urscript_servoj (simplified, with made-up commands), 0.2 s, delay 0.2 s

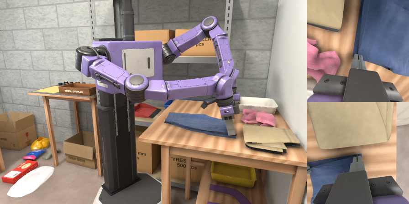R joints 66 -10 111 52 -101 -96 54, 583 126 26, 22 15 -97, 53 -85 -1, 2. L joints 132 33 19 108 -54 -48 -2, 493 273 28, 8 3 -100, -85 -52 -9, 2. Torso joints 708. Base. Camera 975 -654 393, -72 64 -28, 66 75 -1
right: servoj([1.1562, -0.1721, 1.9450, 0.9080, -1.7579, -1.6715, 0.9381])
right: rq_move(249)
left: servoj([2.3086, 0.5803, 0.3318, 1.8915, -0.9374, -0.8330, -0.0353])
left: rq_move(250)
set_torso([0.708])
set_base([0.000, 0.000, 0.0000])

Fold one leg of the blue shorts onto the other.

right: servoj([1.1597, -0.1690, 1.9453, 0.9008, -1.7583, -1.6762, 0.9391])
right: rq_move(219)
left: servoj([2.3080, 0.5764, 0.3286, 1.8902, -0.9330, -0.8431, -0.0334])
left: rq_move(255)
set_base([0.000, 0.000, -0.0001])
